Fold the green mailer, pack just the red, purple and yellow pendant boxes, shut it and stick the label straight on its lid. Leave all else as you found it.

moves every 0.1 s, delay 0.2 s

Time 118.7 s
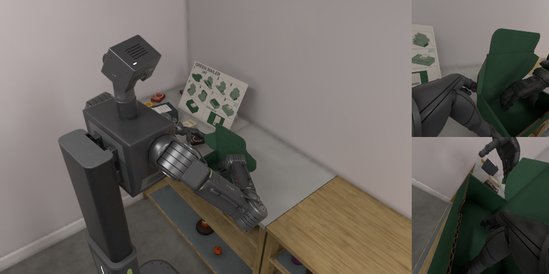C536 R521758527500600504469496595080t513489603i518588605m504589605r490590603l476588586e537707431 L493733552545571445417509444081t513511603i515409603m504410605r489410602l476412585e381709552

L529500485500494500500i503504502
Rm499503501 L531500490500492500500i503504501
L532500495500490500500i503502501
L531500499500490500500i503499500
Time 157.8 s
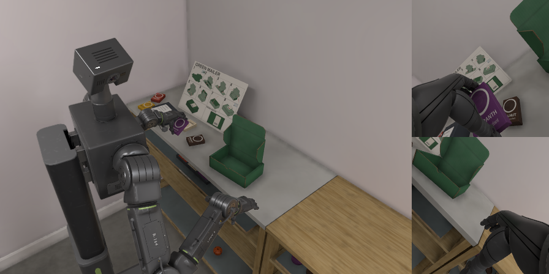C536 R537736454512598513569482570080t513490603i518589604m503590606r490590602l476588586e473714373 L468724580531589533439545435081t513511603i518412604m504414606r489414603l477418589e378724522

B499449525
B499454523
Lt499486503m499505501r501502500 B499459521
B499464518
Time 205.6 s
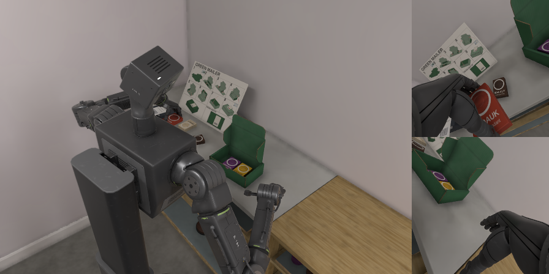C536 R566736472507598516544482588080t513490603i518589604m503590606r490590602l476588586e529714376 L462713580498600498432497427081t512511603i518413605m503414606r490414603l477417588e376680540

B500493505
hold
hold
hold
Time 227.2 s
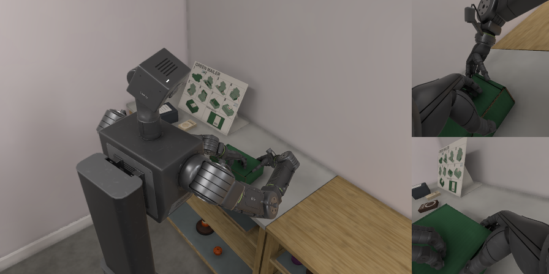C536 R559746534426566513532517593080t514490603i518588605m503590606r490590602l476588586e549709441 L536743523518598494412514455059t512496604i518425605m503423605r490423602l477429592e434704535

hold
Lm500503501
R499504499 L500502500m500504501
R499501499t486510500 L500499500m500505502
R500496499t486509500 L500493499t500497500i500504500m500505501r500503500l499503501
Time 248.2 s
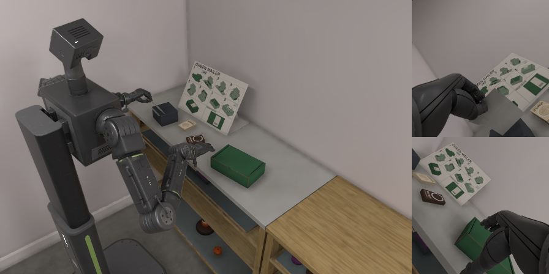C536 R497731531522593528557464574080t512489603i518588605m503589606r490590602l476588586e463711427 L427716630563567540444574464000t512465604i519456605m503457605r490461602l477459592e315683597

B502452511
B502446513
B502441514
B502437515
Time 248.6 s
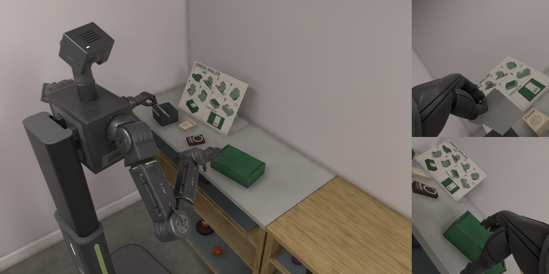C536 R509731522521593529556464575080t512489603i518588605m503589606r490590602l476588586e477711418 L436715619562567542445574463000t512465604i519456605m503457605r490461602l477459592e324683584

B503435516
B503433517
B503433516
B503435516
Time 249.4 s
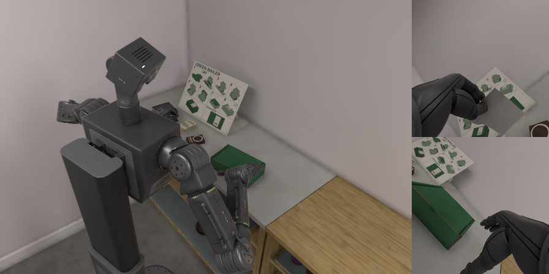C536 R548731499518593531548464580080t512489603i518588605m503589606r490590602l476588586e526712392 L466715588557567547448574458000t512465604i519456605m503457605r490461602l477459592e358683543

B501463509
B501471507
B501480505
L497500500 B500490503
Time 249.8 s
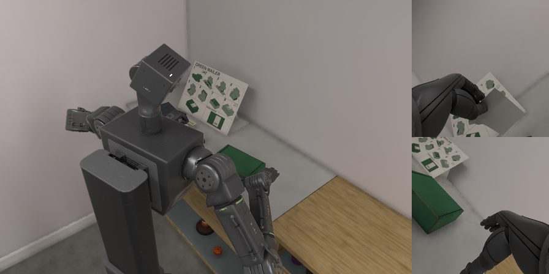C536 R563731491516593531546464582080t512489603i518588605m503589606r490590602l476588586e544711384 L478715577556567549449574456000t512465604i519456605m503457605r490461602l477459592e371683529

hold
Lt500489496i498509496m501507496r500501500
hold
hold
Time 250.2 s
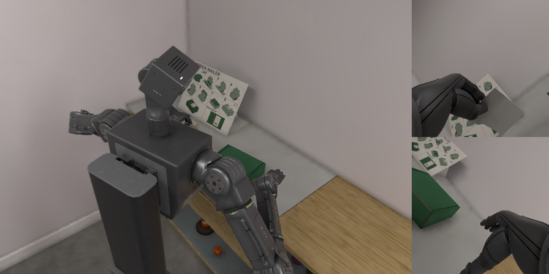C536 R567731489516593532545464582080t512489603i518588605m503589606r490590602l476588586e549712381 L481715574555567550450574456000t512465604i519456605m503457605r490461602l477459592e375683525

hold
hold
hold
hold
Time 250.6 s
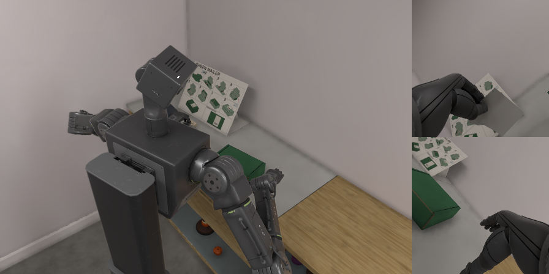C536 R566731489516593531545464582080t512489603i518588605m503589606r490590602l476588586e549712381 L480716575555567550450574455000t512465604i517456605m504457605r490462602l477459592e374683525

hold
hold
hold
hold
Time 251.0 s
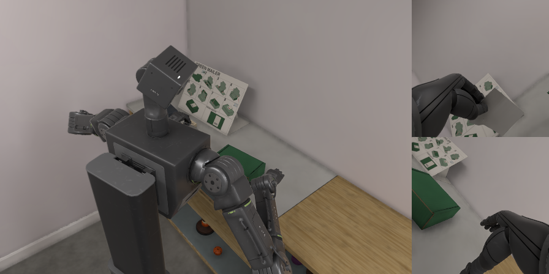C536 R566731489516593532545464582080t512489603i518588605m503589606r490590602l476588586e549711381 L480715575555567550450574455000t512465604i517456605m504457605r490462602l477459592e374683525

hold
R501500503499496501500 L505500494
R502499507497492501500 L511500489500499500500
R505499513495487502500 L521500480501498499500
R507499517493483503500 L529500473501498499500
R508499519492481504500 L534501467501498499500
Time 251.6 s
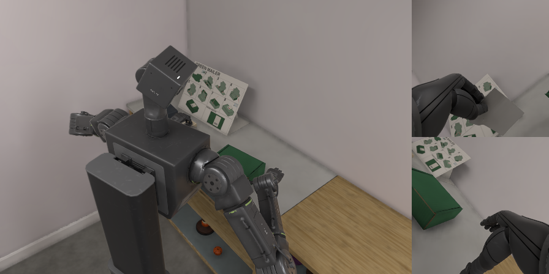C536 R567731491514594530540467585080t512489603i518588605m503589606r490590602l476588586e552710382 L483716573555567550450574455000t512465604i517456605m504457605r490462602l477459592e375684525

R508499519492480504500 L536501465501498499500
R507498519492480504500 L536501464501497499500e533536496
R507498520492479504500 L536501464501497499500e536536494
R507498520492479504500 L537501464501498499500e539535492
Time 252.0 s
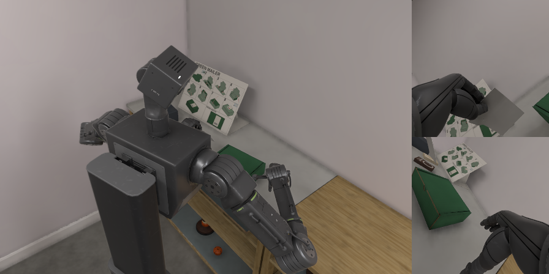C536 R569732498504597523520477595080t512489603i518588605m503589606r490590602l476588586e565703390 L495716562554566553453576455000t512465604i517456605m504457605r490462602l477459592e383695524

R508499521492479504500 L537502464501498498500e541535488
R507499521492480504500 L537502464501498499500e543533485
R507498521492480504500 L536501464501497499500e544531483
R506498521492480504500 L536501464501497499500e545527481
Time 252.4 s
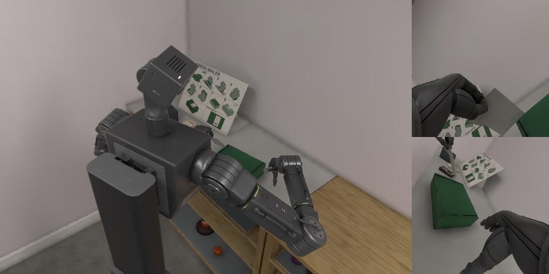C536 R572732505494599512496488599080t512489603i518588605m503589606r490590602l476588586e574697401 L508717549553564555456577454000t512465604i517456605m504457605r490462602l477459592e397708521

R505498521492480503500 L536501464501498498500
R504499517494483503500 L535501465501498498500
R502499513495487502500 L533501467501498499500
R501498507e502495518 L526501474501498499500
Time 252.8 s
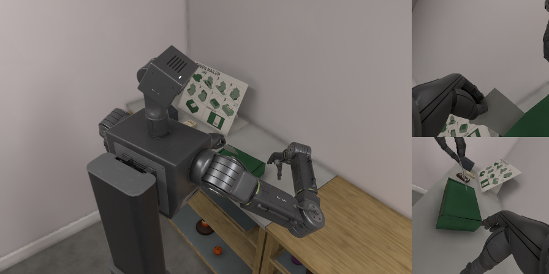C536 R574732512488599499472497596080t512489603i518588605m503589606r490590602l476588586e577696416 L522718537552563558458578453000t512465604i517456605m504457605r490462602l477459592e413719514

R500498503499497500500 L519500480
L509500489t501488495m500505497
L503500495500500500500
hold
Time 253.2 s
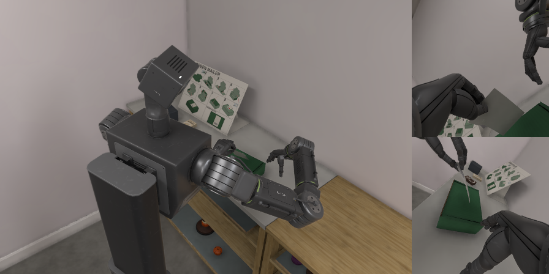C536 R575731515487599495463500593080t512489603i518588605m503589606r490590602l476588586e577695424 L531718528551561560460579453000t512466604i517457604m504458604r490462602l477459592e425724507

hold
hold
hold
Lm500504498
R498499499 L498499500
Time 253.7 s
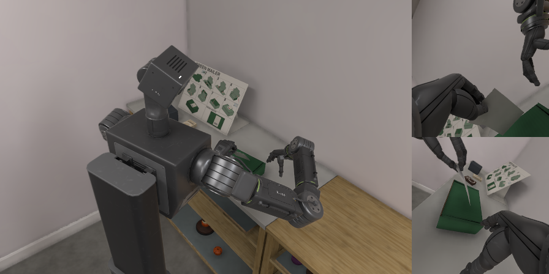C536 R575731515487599495463500593080t512489603i518588605m503589606r490590602l476588586e577695424 L532718527551562560460579453000t512466604i517457604m503458604r490462602l477459592e427724506

R497498500 L497499501
hold
R498499500
hold
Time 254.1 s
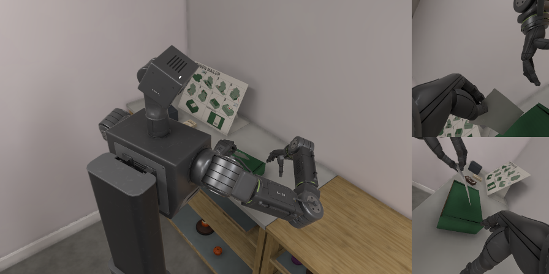C536 R575731515487599495463500593080t512489603i518588605m503589606r490590602l476588586e577695424 L531718527551562560460579453000t512466604i517457604m503458604r490462602l477459592e426724506

Lm501503499
hold
hold
Lt502487495m501505498r500501500l500501500
hold
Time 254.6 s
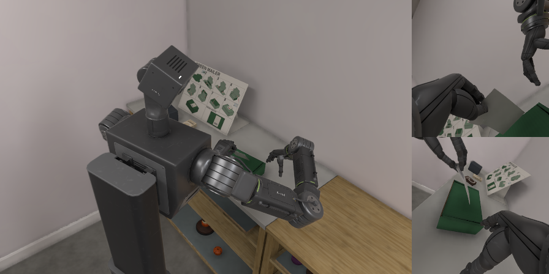C536 R575731515487599495463500593080t512489603i518588605m503589606r490590602l476588586e577695424 L531718528551562560460579453000t512466604i517457604m503458605r490462602l477459592e426724506

hold
hold
hold
L504502505501500501500e505497507
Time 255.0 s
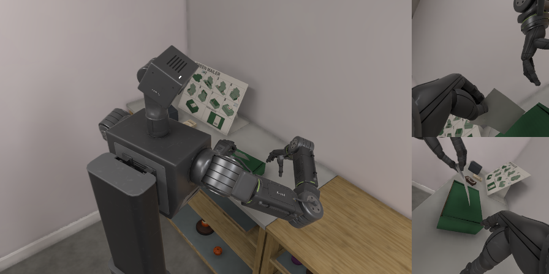C536 R575731515487599495463500593080t512489603i518588605m503589606r490590602l476588586e577695424 L531718528551562560460579453000t512466604i517457604m504458605r490463602l477460592e426724506

L509504511502501502500
L514505517503501504500
L516506520504502504500
L515508519504501504500
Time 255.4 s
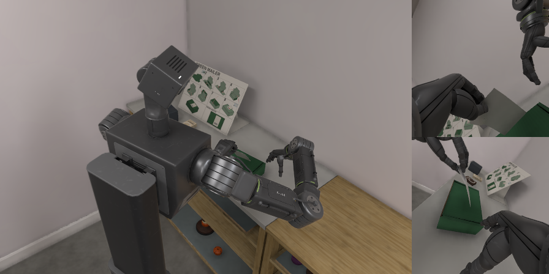C536 R575731515487599495463500593080t512489603i518588605m503589606r490590602l476588586e577695424 L533719529550561561459579454000t512466604i517457604m504458605r490463602l477460592e427723508

R498499500500499499500 L513510516503501503500
R495500504499498498500 L507513509
R490502510498496496500 L500516502
R484505518497493494500e500495525 L494520495
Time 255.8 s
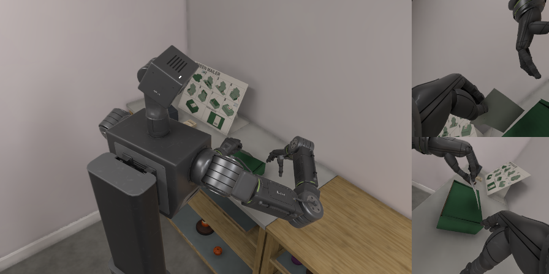C536 R575731515487599495463500593080t512489603i518588605m503589606r490590602l476588586e577695424 L539722536548561563454579458000t512466604i517457604m504458605r490463602l477460592e432722511

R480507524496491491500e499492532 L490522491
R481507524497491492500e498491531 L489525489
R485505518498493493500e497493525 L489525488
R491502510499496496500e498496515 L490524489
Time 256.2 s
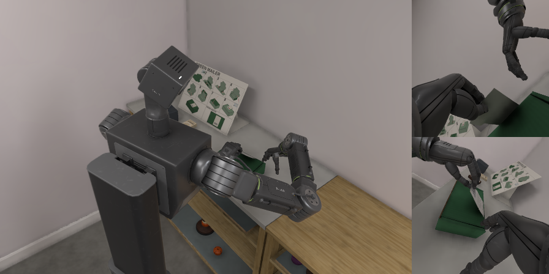C536 R570733520494599491456506590080t512489603i518588605m503589606r490590602l476588586e577694431 L538729536548561563454579459000t512466604i517457604m504458605r490463602l477460592e431723509

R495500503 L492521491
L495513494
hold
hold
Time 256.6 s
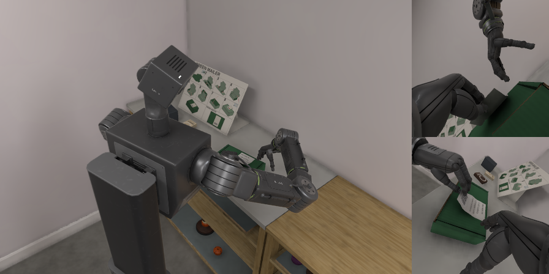C536 R567735525501599488451511587080t512489603i518588605m503589606r490590602l476588586e576692437 L535737532548561563454579459000t512466604i517457604m504458605r490463602l477460592e428724506

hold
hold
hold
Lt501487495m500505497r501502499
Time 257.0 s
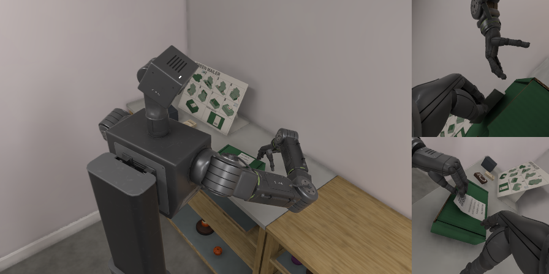C536 R567735525501599488451511587080t512489603i518588605m503589606r490590602l476588586e576692437 L535739531548561563454579459000t513466604i517457604m504458605r489463602l477460592e427724506

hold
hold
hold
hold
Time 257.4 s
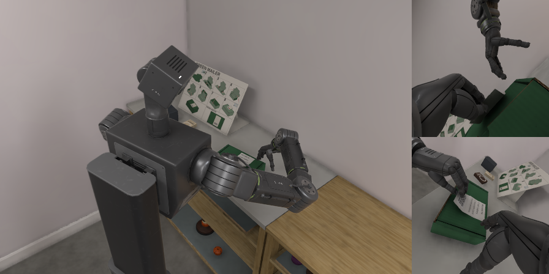C536 R567735525501599488451510587080t512489603i518588605m503589606r490590602l476588586e576692437 L535739531548561563454579459000t512466604i517457604m504458605r490463602l477460592e427724506

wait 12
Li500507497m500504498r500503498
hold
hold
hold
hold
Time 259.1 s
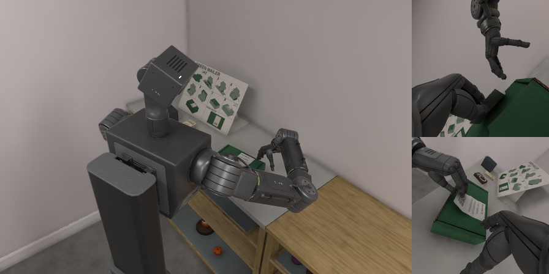C536 R567735525501599488451510587080t512489603i518588605m503589606r490590602l476588586e576692437 L535739531548561563454579459000t512466604i517457604m504458605r489464601l477460592e427724506

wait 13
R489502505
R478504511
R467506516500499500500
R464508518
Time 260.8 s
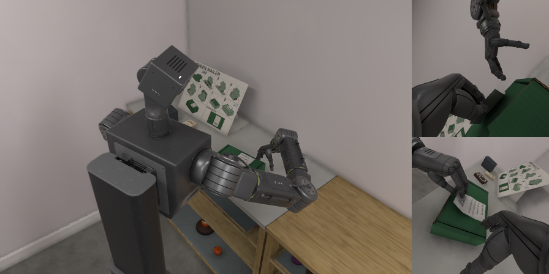C536 R565735526501599488451510587080t512489603i518588605m503589606r490590602l476588586e576692437 L535739531548561563454579459000t512466604i517457604m504458605r489464601l477460592e427724506

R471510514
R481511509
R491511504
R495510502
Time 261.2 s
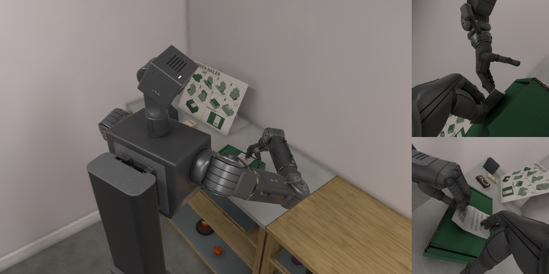C536 R554738532501599488450511586080t512489603i518588605m503589606r490590602l476588586e572695444 L535739531548561563454579459000t513466604i517457604m504458605r489464601l477460592e427724506

hold
Lt500490496i500505498m500503499
Rm501502500 L499499500t500497499i500502500m500501500r501500500
R499504499m501503500 L499498500t500501500i500499500m500499500r500499500l500499500
